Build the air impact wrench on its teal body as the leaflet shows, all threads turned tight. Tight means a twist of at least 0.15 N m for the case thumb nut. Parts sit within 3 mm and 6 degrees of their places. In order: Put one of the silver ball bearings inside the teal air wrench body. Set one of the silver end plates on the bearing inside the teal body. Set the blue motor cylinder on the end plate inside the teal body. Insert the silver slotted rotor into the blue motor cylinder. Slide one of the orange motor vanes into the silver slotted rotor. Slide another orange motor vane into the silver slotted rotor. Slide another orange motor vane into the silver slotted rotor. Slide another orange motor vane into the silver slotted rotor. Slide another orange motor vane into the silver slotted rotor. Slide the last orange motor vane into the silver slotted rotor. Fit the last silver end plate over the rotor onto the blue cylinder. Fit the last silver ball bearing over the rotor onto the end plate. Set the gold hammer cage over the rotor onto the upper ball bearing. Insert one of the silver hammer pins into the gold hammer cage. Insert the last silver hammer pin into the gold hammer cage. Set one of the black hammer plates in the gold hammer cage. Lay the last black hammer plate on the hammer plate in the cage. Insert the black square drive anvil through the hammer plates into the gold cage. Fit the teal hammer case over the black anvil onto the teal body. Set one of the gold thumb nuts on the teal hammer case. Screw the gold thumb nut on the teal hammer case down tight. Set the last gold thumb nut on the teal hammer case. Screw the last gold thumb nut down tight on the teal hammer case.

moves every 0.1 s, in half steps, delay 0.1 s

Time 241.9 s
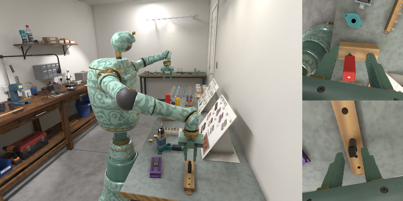C517 R542633432500600500597500477030e475550419 L536575638500600500597500477048e481538682

R500520500
hold
hold
R497500501500500500470
hold
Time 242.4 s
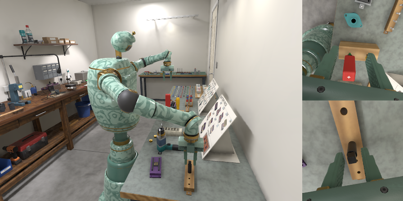C517 R542637432500600500597500478030e476552419 L536575638500600500597500477048e481538682

R500500500
R500498500
R500496500
R500488500
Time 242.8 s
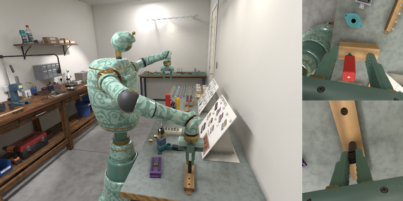C517 R542637432500600500597500478012e476552419 L536575638500600500597500477048e481538682

R500478500
R500472500
R497474501
R497484501
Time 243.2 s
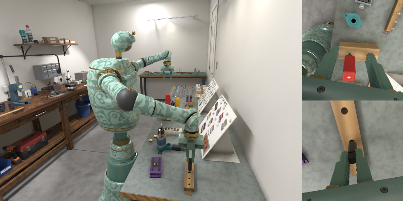C517 R542633431500600500597500478012e475551419 L536575638500600500597500477048e481538682

R500492500
hold
hold
R499476502
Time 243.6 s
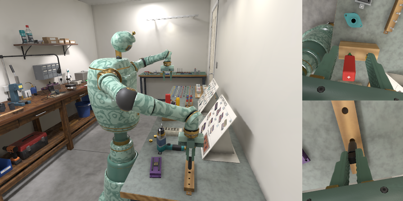C517 R542631431500600500597500478012e474550419 L536575638500600500597500477048e481538682

R497450505
R491430518
R482424536e482460491
R469436561
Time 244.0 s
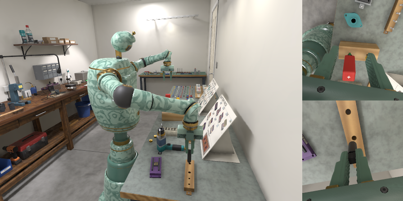C517 R541621434500600500597500478012e472547417 L536575638500600500597500477048e481538682

R460454578
R455464587
R456464590
R456464590502502501500
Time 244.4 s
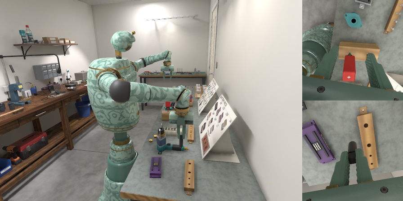C517 R532610450500600499597499478012e469541416 L536575638500600500597500477048e481538682

R455466589
R455466589
R455466589
R455466589
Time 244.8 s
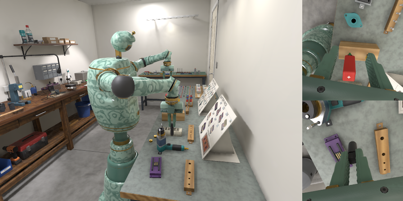C517 R523603469500600500597500477012e472537417 L536575638500600500597500477048e481538682

R455470589
R460486583
R465506568e543484531
R475526550
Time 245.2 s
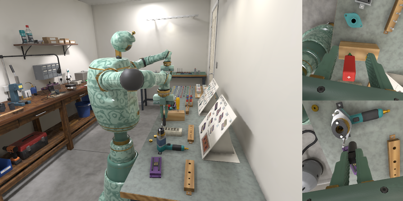C517 R514599487500600499597500477012e480531422 L536575638500600500597500477048e481538682

R483536534
R489526517
hold
hold
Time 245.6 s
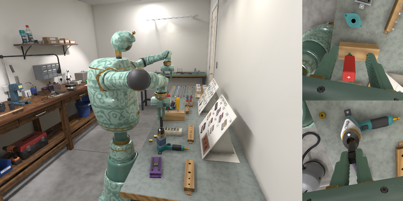C517 R511605493500600500597500477012e486533426 L536575638500600500597500477048e481538682

hold
R499506502500502500500
R498514504
R496516503
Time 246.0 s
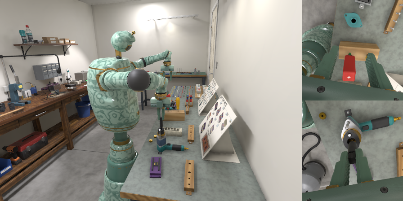C517 R511606493499600500597501476012e486533426 L536575638500600500597500477048e481538682

R497514501
R500512500
R500512500
R498508499
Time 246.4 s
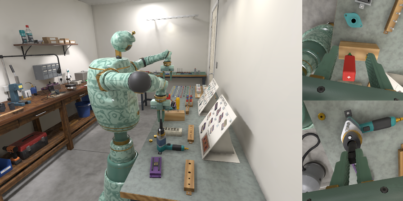C517 R511609493499600500597501476012e487535427 L536575638500600500597500477048e481538682

hold
hold
hold
R500498500498500499500
R500500500
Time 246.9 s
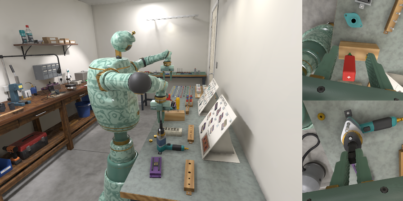C517 R511610493500600500597500476012e487536427 L536575638500600500597500477048e481538682

R500510500
R498520499
R498522499
R498518499
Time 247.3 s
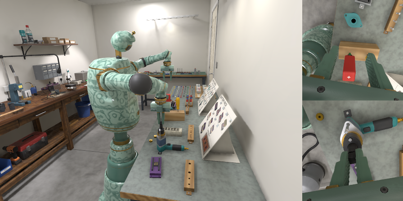C517 R511613493500600499597500476012e488537427 L536575638500600500597500477048e481538682

R500510500
hold
hold
hold
R500500500500500500510
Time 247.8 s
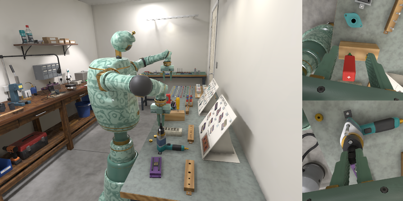C517 R511615493500600500597500476012e488539427 L536575638500600500597500477048e481538682

hold
hold
hold
R498490499
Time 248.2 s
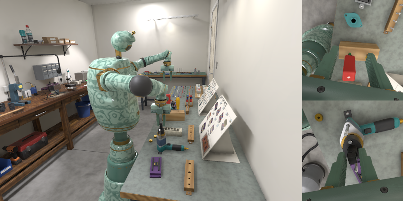C517 R511615493500600500597500476022e488539427 L536575638500600500597500477048e481538682

R498472499
R500460500
R500458500
R499468502
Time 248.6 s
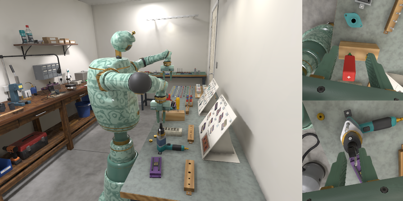C517 R511609493500600500597500476022e487536427 L536575638500600500597500477048e481538682

hold
R500496500
hold
hold
R497490480 L499524502500492500504
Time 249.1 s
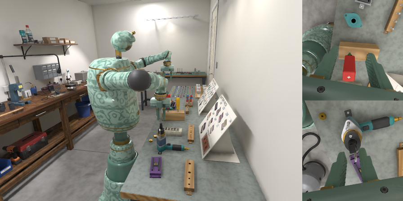C517 R511606493500600500597500476022e487533427 L536575638500600500597500477048e481538682

R493476456 L501550503500484500512
R491464435 L503576504500478500500
R490458423 L502590505500472500508
R489456416 L503600508498470499500
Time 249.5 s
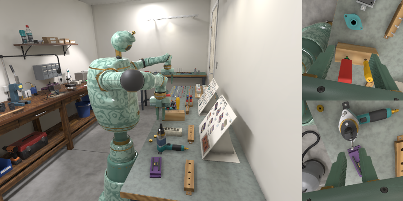C517 R510601485500600500597500476022e478532421 L536585639500600500599500487060e480540683

R489454411 L503604508498468499507
R489452411 L504604506498468499500
R489452411 L504602506501468498500
R492454410 L504600506501468498500
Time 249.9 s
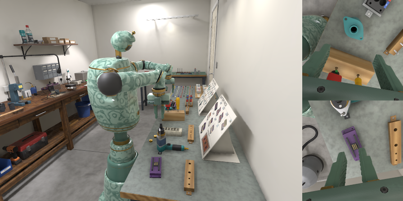C517 R508591467500600500597500476022e458533413 L537607640499600500599501510075e479543683

R490454410 L504600506498470499500
R489454411 L504584506498474499500
R490456414 L502564505500480500500
R492462428 L501534503501490498500
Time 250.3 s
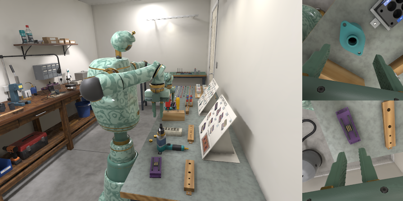C517 R506581448500600500597500476022e443537410 L538628642499600500595501531075e484545682

R494472445500500500500 L500510500
R498484470
hold
hold
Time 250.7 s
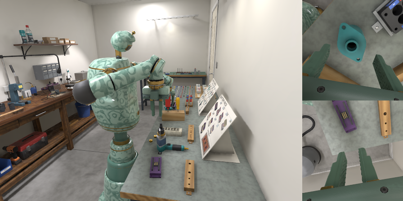C517 R504575436500600500597500476022e438539410 L538632642500600500593500536075e485546681

hold
L496518503500498500500
L492536503498496499500
L495540502
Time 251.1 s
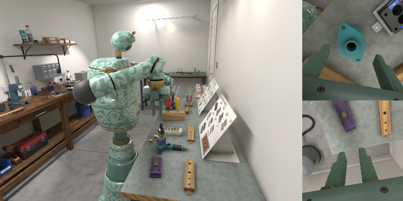C517 R504575436500600500597500476022e438539410 L537634642500600500593500536075e485546681

L497536501
L500532500
L500530500500500500500
L498518499
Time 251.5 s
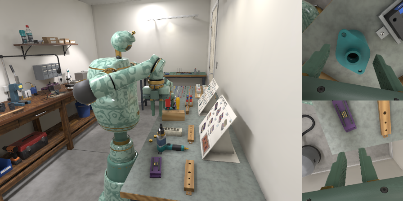C517 R504575436500600500597500476022e438539410 L537642643500600500593500537075e488548680

hold
L499500502
L499500502500500500460
L500500500500500500460
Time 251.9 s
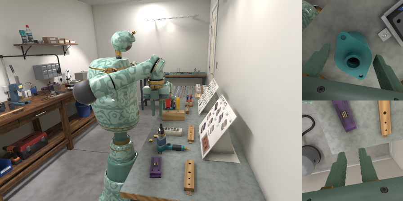C517 R504575436500600500597500476022e438539410 L537644643500600500593500537075e489548679

L500500500500500500460
L500500500500500500490
L500498500500500500490
L500486500500500500490
L500474500
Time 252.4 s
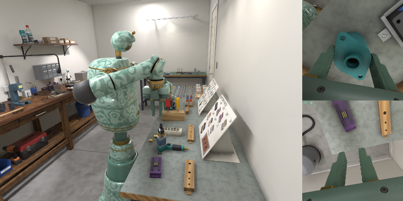C517 R504575436500600500597500476022e438539410 L537644643500600500593500537058e489548679

L498470499
L498470499
L500480500
hold
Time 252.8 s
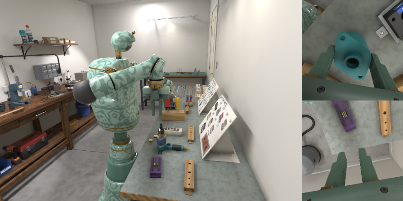C517 R504575436500600500597500476022e438539410 L537639643500600500593500537058e486547681

hold
L500472500
L500440500
L498414495500502500500
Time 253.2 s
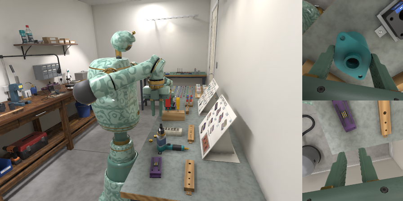C517 R504575436500600500597500476022e438539410 L537636643500600500593500537058e485547681

L496400487502506501500
L494394472502512501500
L494396459500518500500
L492398453500522500500
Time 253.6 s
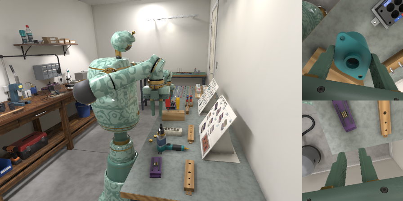C517 R504575436500600500597500476022e438539410 L536616640500600500594500533058e480544683

L490398450502522501500
L491398448501522503500
L491404444499524502500
L490424427500524500500e550460476
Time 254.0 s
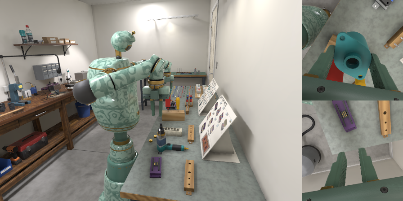C517 R504575436500600500597500476022e438539410 L534594629500600500598500518058e484541682

L486446410500524500500e564454467
L483470397499524502500e574454457
L482490390499524502500
L481498387499524502500
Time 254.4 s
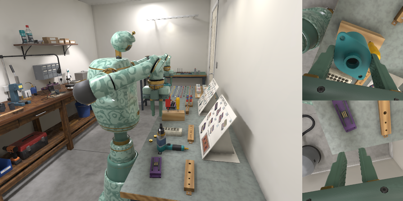C517 R504575436500600500597500476022e438539410 L531582611500600500600500500058e497532675

L479500386497522501500
L480504384497522501500
L479510386498522499500
L481514387498522499500
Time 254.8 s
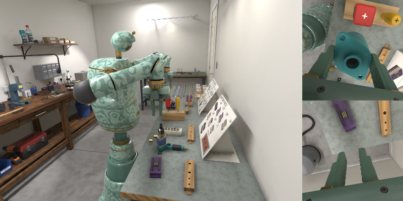C517 R504575436500600500597500476022e438539410 L527582587500600501599500483058e515525658

L481516387497524501500
L481516387497524501500
L481516387497522501500
L481516387497522501500
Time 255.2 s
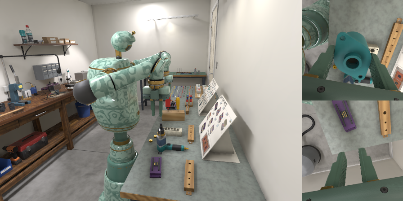C517 R504575436500600500597500476022e438539410 L524585564500600501594500467058e528523635

L480516384497522501500
L479518386498522499500
L481518387498522499500
L481516387497522501500
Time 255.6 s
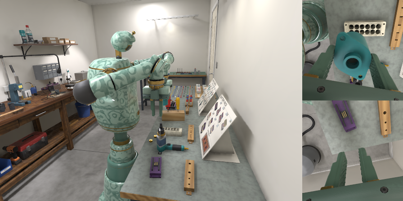C517 R504575436500600500597500476022e438539410 L520589540500600501588500452058e534524610

L482516385497522501500
L480516384496522500500
L481516387496522498500
L483516397498522499500
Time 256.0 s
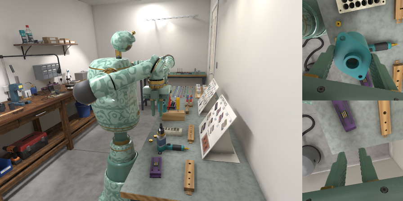C517 R504575436500600500597500476022e438539410 L516593516500600501579501438058e532529586

L486516410498518499500
L488518422497516501500
L491518439497512501500
L493512465498508499500
